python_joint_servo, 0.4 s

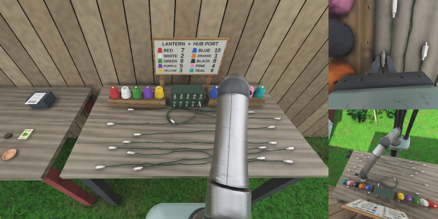R joints 10 59 -22 70 14 40 53, 683 -291 20, 17 -24 -96, -98 -16 -14, 19. Torso joints 491. Base. Head 0 46. Camera 13 150 704, 70 0 -72, 0 -100 0
arm.servo_j([0.169, 1.024, -0.376, 1.219, 0.239, 0.694, 0.927])
arm.gripper.move(0.019)
torso.move(0.491)
base.move(0.000, 0.000, 0.000)
head.move(0.000, 0.799)

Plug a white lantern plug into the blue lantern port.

arm.servo_j([0.174, 1.023, -0.370, 1.223, 0.244, 0.686, 0.922])
arm.gripper.move(0.000)
